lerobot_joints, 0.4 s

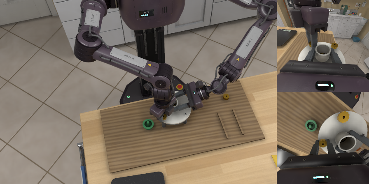R joints 101 14 -112 84 -72 12 122, 515 -45 102, 0 0 -100, -61 79 0, 25. L joints 81 50 -116 100 -1 33 -119, 469 6 113, 0 -94 -34, -100 0 0, 49. Torso joints 832. Base. Camera 1159 -160 1366, -53 2 -85, 17 98 -8
{"right_j1.pos": 101.0, "right_j2.pos": 14.3, "right_j3.pos": -111.8, "right_j4.pos": 83.6, "right_j5.pos": -72.0, "right_j6.pos": 12.4, "right_j7.pos": 121.9, "right_grip.pos": 23, "left_j1.pos": 81.2, "left_j2.pos": 49.5, "left_j3.pos": -116.2, "left_j4.pos": 100.1, "left_j5.pos": -0.8, "left_j6.pos": 32.8, "left_j7.pos": -118.7, "left_grip.pos": 45, "t1.pos": 832.2, "forward.pos": 0.0, "left.pos": 0.0, "turn_left.pos": 0.0}

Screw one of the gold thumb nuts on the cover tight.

{"right_j1.pos": 101.6, "right_j2.pos": 14.0, "right_j3.pos": -112.5, "right_j4.pos": 83.7, "right_j5.pos": -71.5, "right_j6.pos": 13.1, "right_j7.pos": 139.1, "right_grip.pos": 36, "left_j1.pos": 81.2, "left_j2.pos": 49.7, "left_j3.pos": -116.2, "left_j4.pos": 100.2, "left_j5.pos": -0.8, "left_j6.pos": 32.8, "left_j7.pos": -118.6, "left_grip.pos": 36, "t1.pos": 831.7, "forward.pos": 0.1, "left.pos": -0.1, "turn_left.pos": 0.0}
